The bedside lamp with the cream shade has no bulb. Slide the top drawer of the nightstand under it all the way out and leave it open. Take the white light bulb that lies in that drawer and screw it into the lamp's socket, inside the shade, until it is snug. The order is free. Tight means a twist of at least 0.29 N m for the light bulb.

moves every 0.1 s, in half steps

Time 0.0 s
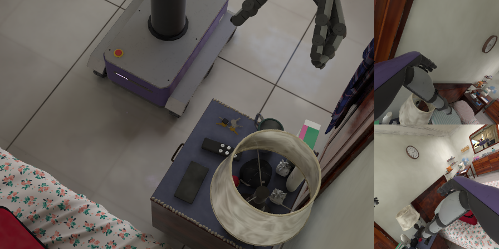C565 R391767476586535462467481407168t526482716i537682718m507683719r478684713l451681680e347850605 L559729412450535421422519559168t526518716i537318718m507317719r478316713l451319680e671775504

R502498503 L502500503
Ri499500500m500497500
Ri496500500m500466497r500482502l500496502
Ri493500499m501423474r501428488l503461511
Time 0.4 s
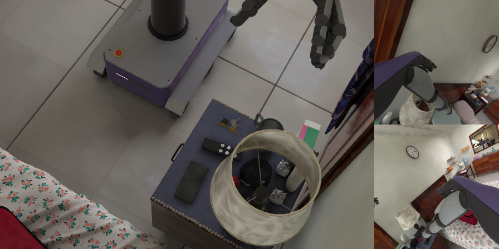C565 R391768476586535463467481407164t526482716i534682718m507662718r478673714l451677682e347850605 L559729412450535421422519559168t526518716i537318718m507317719r478316713l451319680e671775504

Ri491500499m503405433r503397448l510407492
Rm503432425r504412407l513394444
Rm503471446r504460419l509432421
Rl502481437
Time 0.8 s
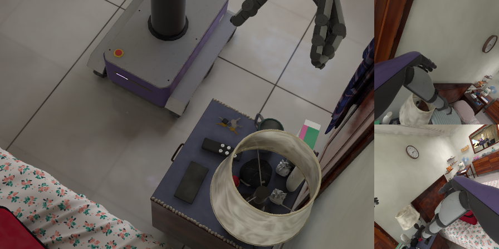C565 R391767476586535463467481407122t526481716i527682717m510577642r482570628l463566634e347850605 L559729412450535421422519559168t526518716i537318718m507317719r478316713l451319680e671775504

Rm501498489l500500476
Rm500500492r500500497l500503492
Rr500500498l501501495
hold
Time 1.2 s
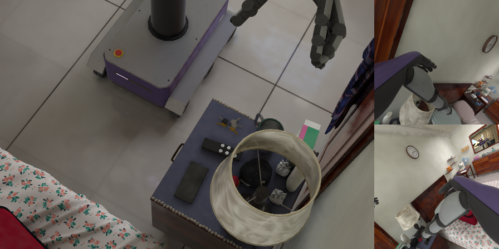C565 R391768476586535462467481407122t526481716i527682717m511576630r483570616l462568606e347850605 L559729412450535421422519559168t526518716i537318718m507317719r478316713l451319680e671775504

hold
R516520499495498503500t500502501i500494502
R535546495489496508500t500510501i500483502
R552570491485496510500t500513502i500482502
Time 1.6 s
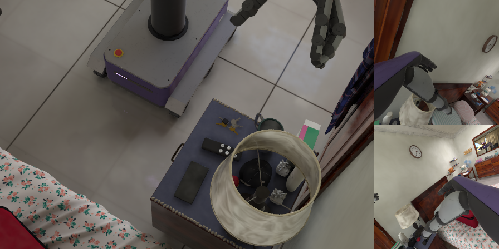C565 R396774475585537462470474408111t526486717i527670720m511576630r483570616l462568605e350853607 L559729412450536421422519559168t526518716i537318718m507317719r478316713l451319680e671775504

R560580488484494511500t500513501i500488500
R562586488482494513500i500489500e533552533
R564588490482494513500t500504500i500489500e516542545
R562588491482494513500i500488500e526542538
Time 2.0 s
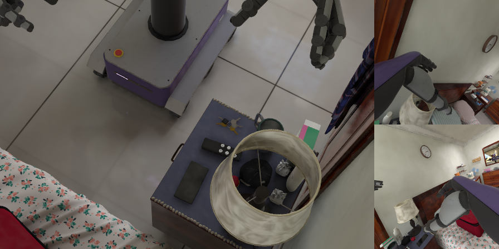C565 R409794472583541461479459411091t527498719i527654720m511576630r483570616l462568605e356865615 L559729412450535421422519559168t526518716i537318718m507317719r478316713l451319680e671775504

R560588492482494513500t500503498i500489500
R564590490483494514500t500509500i500489500
R562588488485494513500t500511500i500489500e524530524
R562586488484494511500t499511500i499489500e507518527
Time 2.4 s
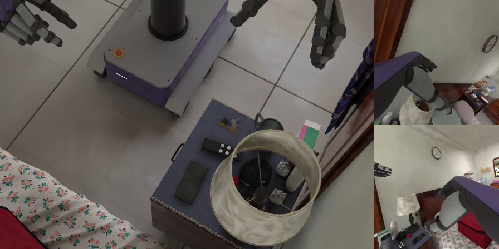C565 R423814469580544459489444418075t527507718i527641720m511576630r483570616l462568605e363874622 L559729412450536421422519559168t526518716i537318718m507317719r478316713l451319680e671775504

R559588490484496511500t499510500i499488500
R559588490483496514500t500511500i500488500
R564588490483494514500t500510500i500487500
R562586488485494513500t500510500i500487500e511508505
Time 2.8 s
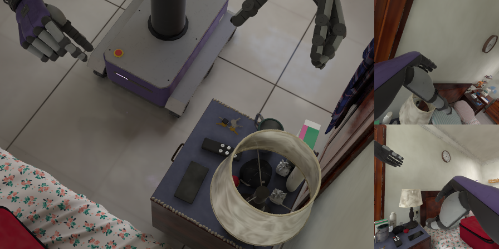C565 R435831467577547457498434425057t526518718i526628720m511576630r483570616l462568605e369880628 L559729412450536421421519559168t526518716i537318718m507317719r478316713l451319680e671775504

R562586488485494513500t500511500i500487500e508504501
R559586490483494514500t500511500i500487500e514504495
R562588491483494514500t500512500i500493500e513504491
R561588489485496513500t500512500i500495500e512502486
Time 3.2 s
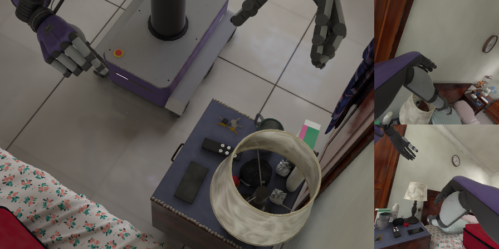C565 R450854463574549453511423437035t526533718i527613720m511576630r483570616l462568605e371881630 L560729412450536421421519559168t526518716i537318718m507317719r478316713l451319680e671775504

R560588488485494513500t500513500e536510482
R561586489483494514500t500515499i500498499m499501500e566520479
R564586490484494516500t500504499
R564586490484494516500t501506499i502493498m499500498r500500498l501501498
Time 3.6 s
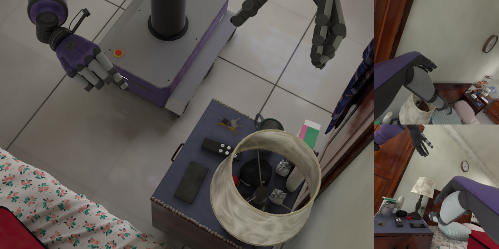C565 R463874460571550450522417449021t526546717i527611719m510577630r483570616l462568605e383886628 L559729412450536421421519559168t526518716i537318718m507317719r478316713l451319680e670775504

R561586489484494516500t500502500i501500500m499500501r500501500l501500499
R561588489484496516500m499500501r500500501
R562586488484496516500t500503501r500500501e562500467
R565588489485494517500t500504500m499500500e530488459
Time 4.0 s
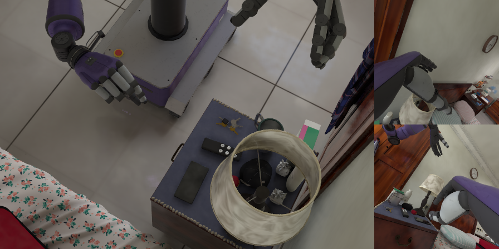C565 R477894457568549446533413463017t526550718i529610719m509577630r483570616l463568604e400889625 L560729412450536421421519559168t526518716i537318718m507317719r478316713l451319680e670775504

R561586487485496517500t500507498i501493498m499500497r500500498l500501498e507478451
R561582482489496515500t500501500i501501500m499500500r500501500l500501500e502470440
R562578477490496514500t500505499i501496499m499500498r500500498l500500499e507466429
R557564470492498510500t501509498i502494498m499500494r500500495l501501496e515462424 L502498503
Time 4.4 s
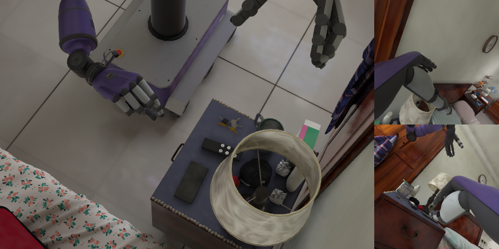C565 R491912452566549443542413474011t527555717i530607718m508577629r483571614l462569603e404885615 L560729412450536421421519559168t526518716i537318718m507317719r478316713l451319680e671775504

R547552470499500508500t501512497i502491497m499499494r500500495e516458425
R537534472500500507500t499496501i501507502m497499503r500500503l501500502e517458430
R529524475i501511504m497500504r500500504l500500503e517462437
R521516481i501510503e513468449
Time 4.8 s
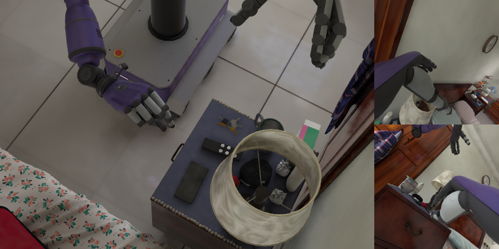C565 R500920446565549442543413475012t526555717i533609720m506576629r483570615l463569603e409879603 L559729412450536421421519559168t526518716i537318718m507317719r478316713l451319680e671775504

R515510487m498500501r500500501l500499501e510474459
hold
Ri500502500
Ri501502500m498500501
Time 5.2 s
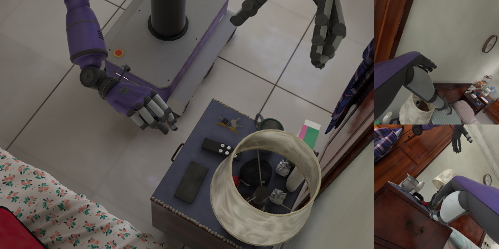C565 R501921444564551443545414474014t526553717i534610719m505576630r483570615l463568604e409877601 L559729412450535421422519559168t526518716i537318718m507317719r478316713l451319680e671775504

hold
Ri501501500m497500500
Ri501501500
R500496503
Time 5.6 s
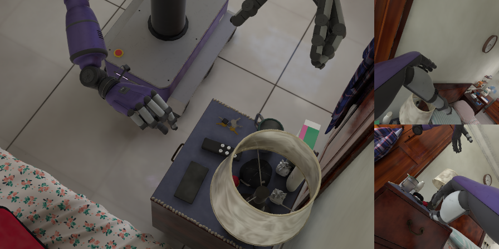C565 R501921444564551443545414474014t526553717i537610719m503577630r483570616l463568604e409877601 L559729412450535421422519559168t526518716i537318718m507317719r478316713l451319680e671775504

R500494503
hold
Rr499500500
R500498503
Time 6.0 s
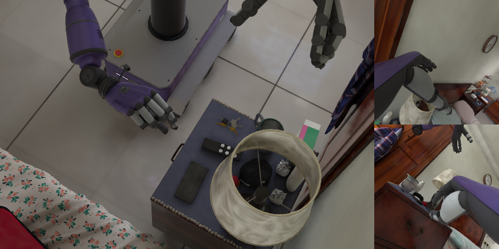C565 R501921444564551443545414474014t526553717i537610719m503576630r483570616l463568604e408877601 L559729412450535421422519559168t526518716i537318718m507317719r478316713l451319680e671775504

hold
hold
hold
hold
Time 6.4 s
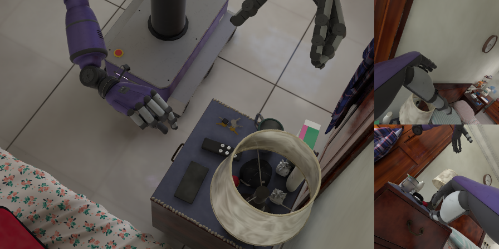C565 R501921444564551443545414474014t526553717i537610719m503576630r482570616l462568604e408877601 L559729412450535421422519559168t526518716i537318718m507317719r478316713l451319680e671775504

hold
hold
hold
hold
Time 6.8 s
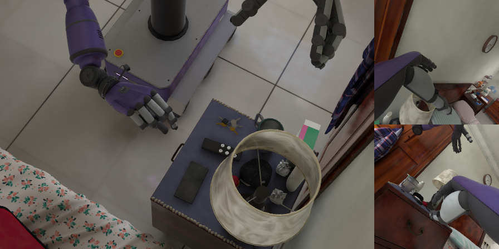C565 R501921444564551443545414474014t526553717i537610719m503576630r482570616l462568604e408877601 L559729412450535421422519559168t526518716i537318718m507317719r478316713l451319680e671775504

hold
hold
R500502503e506488477 L502502503e476522473
R500514503e493494473 L501514502e470542467
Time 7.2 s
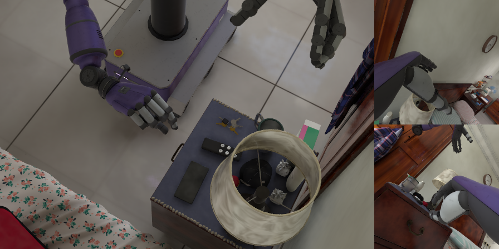C565 R501922444564551443545414474014t526553717i537610719m503576630r482570616l462568604e408877601 L559729413450535421422519559168t526518716i537318718m507317719r478316713l451319680e671775504

R500528503e488508472 L502530499e465564461
R500538503e489518471 L502540499e461578459
R501546504e495520469 L503548500e465582464
R500548503e500520468 L504550502e466582465
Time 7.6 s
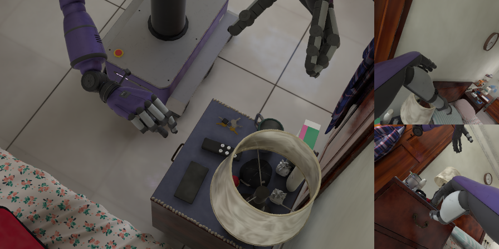C565 R501932445564551442545414474014t526553717i537610719m503576630r482570616l462568604e403883599 L559739412449536422422519559168t526518716i537318718m507317719r478316713l451319680e668787501

R500542503e501522470 L504544502e464582462
R501536502e503526476 L503540500e459582458
R501532502e504528478 L503536500e455580456
R502534503e506532481 L504536502e455582456
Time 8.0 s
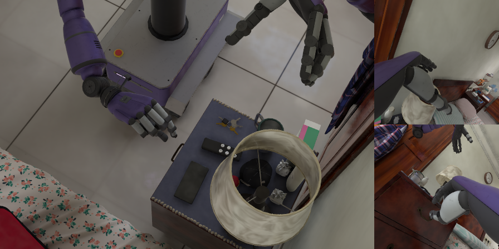C565 R501940445564551442545414474014t526553717i537610719m503576630r482570616l462568604e400891597 L559748412449536421422520559168t526518716i537318718m507317719r478316713l451319680e665801498

R501538504e509534484 L506538501e454582459
R500538503502500499500e510534483 L504540502e454584459
R498536501e510534483 L504538502e453582460
R501534502e509534484 L501536502e451580458
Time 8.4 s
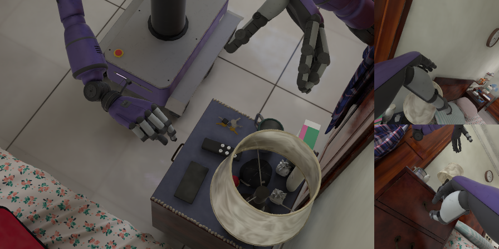C565 R501950445564551443544414473014t526553717i537610719m503576630r482570616l462568604e399900597 L559757412449536421422519559168t526518716i537318718m507317719r478316713l451319680e660816493

R501534502e507536485 L501536502e450580459
R500534503e507538485 L502536503e447584459
R498536501498500501500e507536485 L502538503e440588456
R498530501e504536485 L502530503e434586454
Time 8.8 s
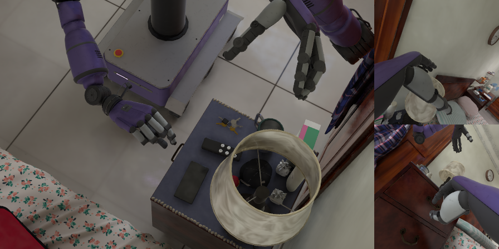C565 R501957445564551443545415474014t526553717i537610719m503576630r482570616l462568604e397910597 L559765412449536422422519559168t526518716i537318718m507317719r478316713l451319680e652833486

R500516500e498534487 L502518503e427576451
Re502516486 L502504506e431556458
Le456530475
hold
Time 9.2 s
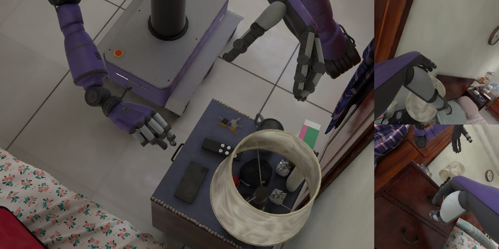C565 R500959444564551443545414474014t526553717i537610719m503576630r482570616l462568604e395916597 L560767413449535421422519559168t526519716i537318718m507317719r478316713l451319680e641844479

hold
hold
hold
hold
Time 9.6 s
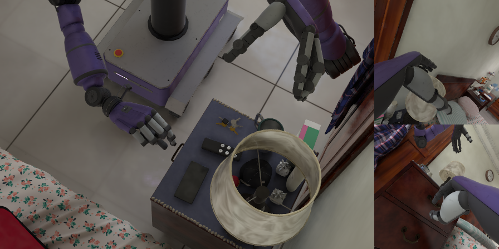C565 R500959444564551443545414474014t526553717i537610719m503576630r482570616l462568604e395916597 L559768412450535421422519559168t526519716i537318718m507317719r478316713l451319680e640844479

hold
hold
hold
hold
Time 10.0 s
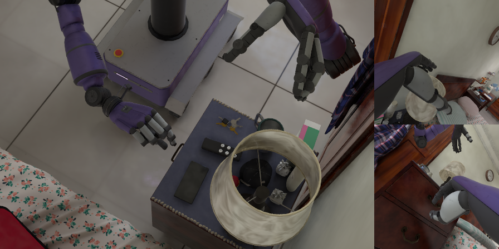C565 R500959444564551443545414474014t526553717i537610719m503576630r482570616l462568604e395916597 L559768412450535421422519559168t526519716i537318718m507317719r478316713l451319680e641844479

hold
hold
Rr499500500
hold
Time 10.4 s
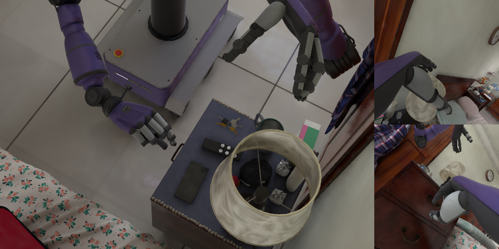C565 R500959444564551443545414474014t526553717i537610719m503576630r482570616l462568604e395916597 L559768412450535421422519559168t526519716i537318718m507317719r478316713l451319680e641844479

hold
hold
hold
hold
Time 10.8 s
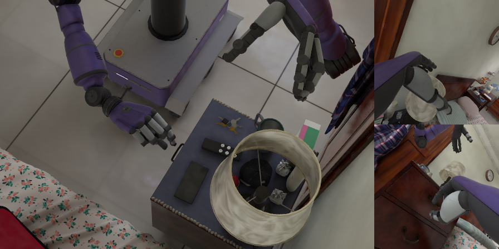C565 R500959444564551443545414474014t526553717i537610719m502576630r481570616l462568604e395916597 L559768412450535421422519559168t526519716i537318718m507317719r478316713l451319680e641844479

hold
hold
hold
Rr501500500
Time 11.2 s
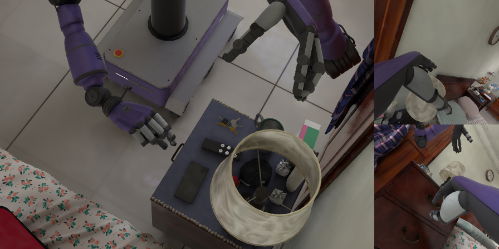C565 R500959444564551443545414474014t526553717i537610719m502576630r481570616l462568604e395916597 L559768412450535421422519559168t526519716i537318718m507317719r478316713l451319680e641844479

hold
hold
hold
hold
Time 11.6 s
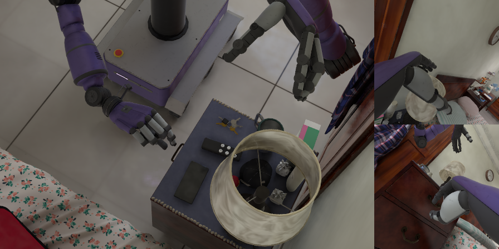C565 R500960444564551443545414474014t526553717i537610719m503576630r482570616l462568604e395916597 L559768412450535421422519559168t526519716i537318718m507317719r478316713l451319680e641844479

hold
hold
hold
hold
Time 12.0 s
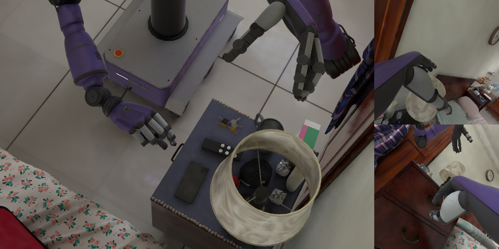C565 R500960444564551443545414474014t526553717i537610719m503576630r482570616l462568604e395916597 L559768412450535421422519559168t526519716i537318718m507317719r478316713l451319680e641844479

hold
hold
hold
hold
